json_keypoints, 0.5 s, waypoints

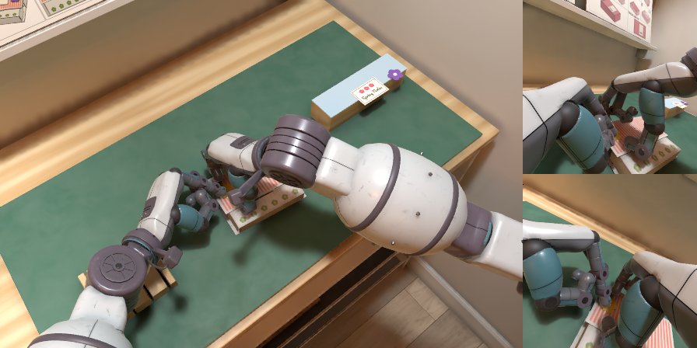R 696 -17 838, 3 14 -99, 100 -3 2, 27, tips 24 24 133, 25 89 135, 9 55 90. L 694 9 851, -9 -78 -62, -91 32 -28, 0, tips 30 -55 100, 26 -60 154, 9 -54 93. Base. Camera 301 190 1579, 44 -31 -84, -61 -79 -2
{"right": {"points": [692.5, -33.9, 956.2, 672.1, -16.0, 837.0, 718.9, -17.2, 838.0], "thumb": [24.3, 24.5, 132.7], "index": [25.3, 88.6, 135.1], "middle": [8.7, 54.8, 89.6]}, "left": {"points": [704.5, 103.0, 925.2, 685.0, 12.2, 848.6, 703.1, 5.9, 854.2], "thumb": [29.9, -54.7, 99.7], "index": [25.7, -60.3, 153.9], "middle": [8.8, -54.3, 92.9]}, "base": [0.0, 0.0, 0.000]}

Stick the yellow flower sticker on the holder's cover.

{"right": {"points": [692.6, -34.0, 972.9, 671.8, -16.0, 853.6, 719.9, -17.3, 854.7], "thumb": [24.3, 25.4, 133.1], "index": [25.3, 90.4, 135.3], "middle": [8.7, 54.5, 92.7]}, "left": {"points": [704.7, 102.8, 923.6, 684.8, 12.3, 846.7, 702.9, 5.8, 852.1], "thumb": [29.9, -54.8, 99.6], "index": [25.6, -59.8, 153.9], "middle": [8.8, -54.3, 92.8]}, "base": [-0.1, 0.0, 0.000]}
